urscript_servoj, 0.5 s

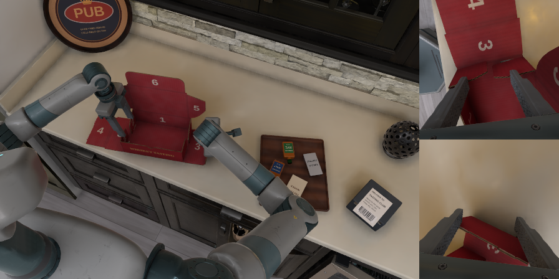R joints 44 27 -63 102 27 -85 139, 654 -121 59, 46 1 -89, -87 -20 -45, 90. L joints 45 34 -48 93 60 -96 133, 619 219 84, 1 -15 -99, 100 1 0, 72. Torso joints 936. Base. Camera 14 -276 1151, 50 14 -85, 26 -96 -1
servoj([0.7602, 0.4701, -1.1067, 1.7764, 0.4679, -1.4781, 2.4314]) # right
rq_move(76) # right
servoj([0.7845, 0.5893, -0.8421, 1.6175, 1.0424, -1.6721, 2.3164]) # left
rq_move(112) # left
set_torso([0.936])
set_base([0.000, 0.000, 0.0000])

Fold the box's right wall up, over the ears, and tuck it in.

servoj([0.6586, 0.4367, -1.3115, 1.8616, -0.2854, -1.2925, 2.5215]) # right
rq_move(64) # right
servoj([0.7761, 0.5868, -0.8487, 1.6034, 1.0344, -1.6621, 2.3104]) # left
rq_move(111) # left
set_torso([0.935])
set_base([0.000, 0.000, -0.0012])
